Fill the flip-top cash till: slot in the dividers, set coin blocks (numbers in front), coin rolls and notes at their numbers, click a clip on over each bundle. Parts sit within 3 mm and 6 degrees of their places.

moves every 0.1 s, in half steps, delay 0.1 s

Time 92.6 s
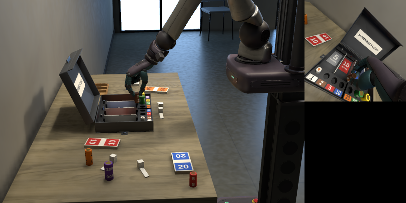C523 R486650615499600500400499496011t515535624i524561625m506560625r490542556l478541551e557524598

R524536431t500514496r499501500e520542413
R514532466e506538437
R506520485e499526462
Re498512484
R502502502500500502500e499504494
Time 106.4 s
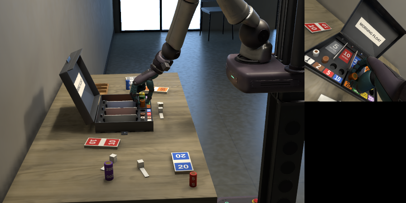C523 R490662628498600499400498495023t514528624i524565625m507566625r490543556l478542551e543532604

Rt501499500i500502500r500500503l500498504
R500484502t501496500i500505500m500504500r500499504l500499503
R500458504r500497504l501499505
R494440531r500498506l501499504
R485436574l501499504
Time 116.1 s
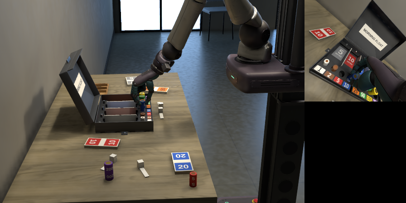C523 R490659617498600501400498497012t514533624i524559625m506560626r490543556l478542551e551531593

R500522502
R502514502
hold
R502502502
hold
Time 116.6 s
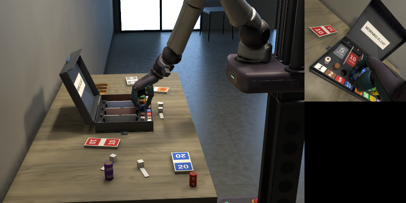C523 R490663617498600502400498497012t514533624i524559625m506560626r490543556l478542551e548535591

hold
Rt500510497i499498499m500493497
R502498504t500503499i500499500m500498499
Rt500499500i500501500m500501500
Rt500497500i500503500m500503500
Rt500495500i500505500m500505500
Rt500495500i500506500m500506500r500498504l500498504
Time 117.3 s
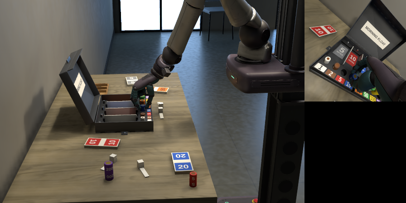C523 R490663617498600502400498497017t514530624i524561625m506562626r490543556l478542551e548535591

Rt500497500m500504500r500499504l500499503
Rr500498507l501498506
R502484498t501495500i500506501m500505500l501500503
R503460492i500506501r500500504l500500503
R513446462r500500502l500500502e562454498
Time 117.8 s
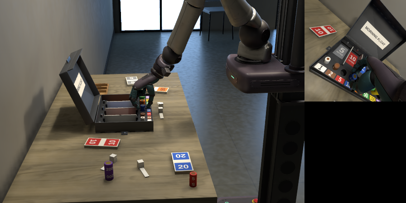C523 R490662617498600502400498497030t515524624i524569625m506570626r490540563l479540556e548535591

R530452418r500500502
R545468374
R552484347r500500501l501500501
R556494336500498498500
R558498334
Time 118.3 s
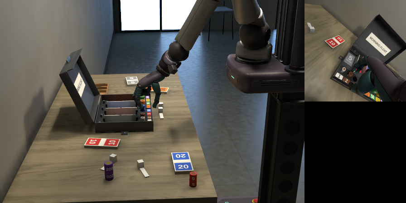C523 R497655597498600502400498497035t515522624i524572626m506572626r490541565l479540559e564528584

R558498334l500499501
R558498332
R558498332
R560500331
R560500331498500498500
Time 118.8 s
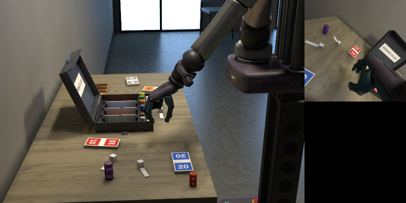C523 R508655563499600502400499496035t515522624i524572626m506572626r490541566l479539560e587533568

R560498331e586542459
R558498332e572544465
R558498334498498500500
R556500334
R558500334
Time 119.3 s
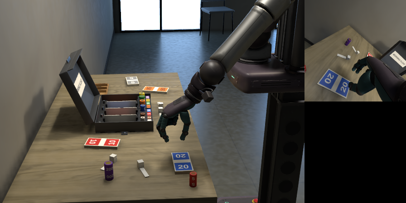C523 R519655529499600501400499496035t515522624i524572626m506572626r490541566l479539560e605542559

R555502342
R551506357498498498500
R540512386
R527520422
R515522456
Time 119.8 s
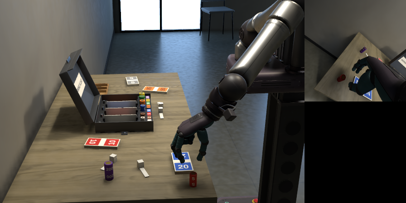C523 R529656499500600500400500495035t515522624i524572626m506572626r490541566l479539560e611553553

hold
hold
R502500500
hold
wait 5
R500516504500502500500
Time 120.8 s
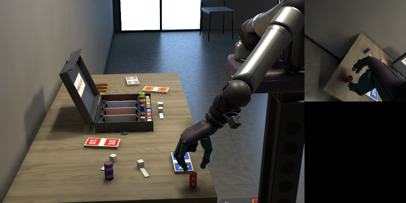C523 R530659495500600500400500495035t515522624i524572626m506572626r490541566l479539560e611557551

R501532506t500506500i500493500m500493500
R501542506t500512500i500487500m500487500
R500540504m500487499
R500528504m500494499
Rt499500500
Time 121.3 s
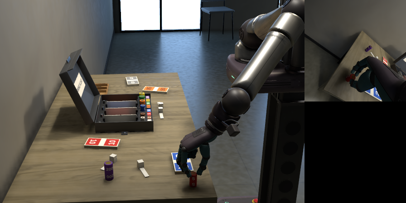C523 R530665496500600500400500496015t515531625i524561626m506560626r490541566l479539560e611561549

Rt500505498i499496498m500497499l500501499
Rt501510497i498493498m500495498r500500497l501501498
Rt502515495i498492497m500493497l501500497
Rr500500497l501500497
Rm500494498r500500497
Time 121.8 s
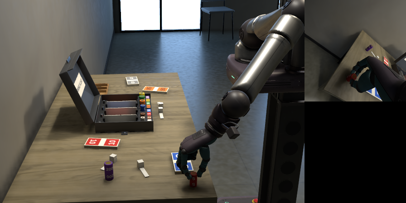C523 R530667496500600500400500496013t515531624i524560626m506559625r490541563l479539557e611562548

Rr500500497l500500498
Rt502513496r500500497l500500498
hold
R501486506r500501497l500501498
R497460512
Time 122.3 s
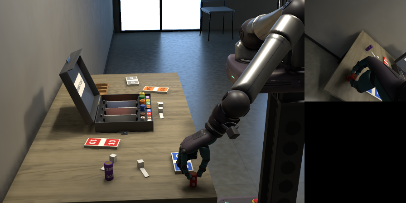C523 R530667496500600500400500496013t515531624i524560625m506559625r490540559l479539554e611562548

R491440541
R480434587r499501498l500501498
R474448630
R467466657
R466482667500500502500
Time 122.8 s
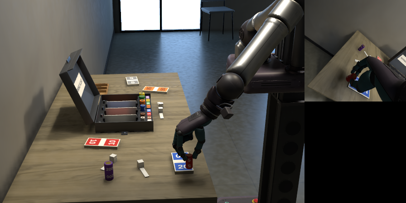C523 R527657510500600500400500496013t515531624i524560625m506559625r490542556l478541551e611552554

R465490674
R465492674
R465492676
R465492676
R465492676
